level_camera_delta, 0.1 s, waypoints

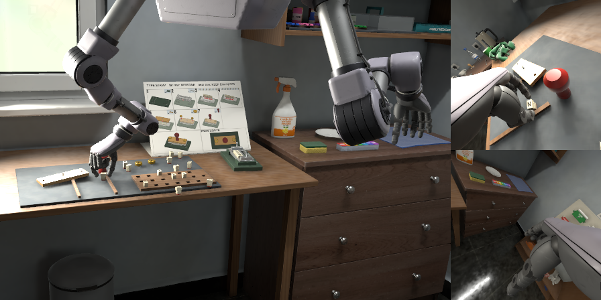R 501 341 1346, 0 100 0, 60 0 80, 96, tips 15 -12 123, 26 105 124, 5 106 125, -16 106 122, -40 102 103. L -365 579 1575, 0 100 0, 93 0 37, 13, tips 15 -27 124, 22 -66 125, 5 -44 74, -11 -40 66, -27 -38 59. Base. Camera 1413, 2 29 96, 100 -6 0

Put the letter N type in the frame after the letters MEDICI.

R500500500t500500500 L500500500500500500489t501492500i500509500m500500500r500500500l500500500 B500500500
